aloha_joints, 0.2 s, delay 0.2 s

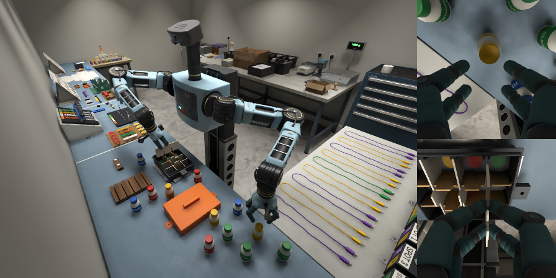R joints 105 28 -115 127 -71 67 -2, 255 -57 135, -30 0 -95, 0 -100 0, 0, tips 19 -4 130, 19 8 130, -19 7 130, -19 -5 130. L joints 100 141 -107 121 -102 85 -63, 161 551 108, 0 0 -100, 71 -71 0, 41, tips 19 29 131, 19 -29 131, -19 -29 131, -19 29 131. Torso joints 715. Base. Camera 563 776 768, -49 -65 -57, -79 62 -3
[1.739, 2.453, -1.865, 2.116, -1.779, 1.478, -1.095, 0.37, 0.019, 0.029, 0.131, 0.019, -0.029, 0.131, -0.019, -0.029, 0.131, -0.019, 0.029, 0.131, 1.839, 0.487, -2.005, 2.209, -1.231, 1.176, -0.032, 0.00, 0.019, -0.004, 0.130, 0.019, 0.008, 0.130, -0.019, 0.007, 0.130, -0.019, -0.005, 0.130, 0.715, 0.000, 0.000, 0.000]

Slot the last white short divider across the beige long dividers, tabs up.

[1.738, 2.453, -1.865, 2.117, -1.779, 1.479, -1.095, 0.37, 0.019, 0.029, 0.131, 0.019, -0.029, 0.131, -0.019, -0.029, 0.131, -0.019, 0.029, 0.131, 1.818, 0.467, -2.011, 2.172, -1.230, 1.184, -0.065, 0.00, 0.019, 0.019, 0.116, 0.019, -0.027, 0.105, -0.019, -0.027, 0.105, -0.019, 0.027, 0.105, 0.715, 0.000, 0.000, 0.000]
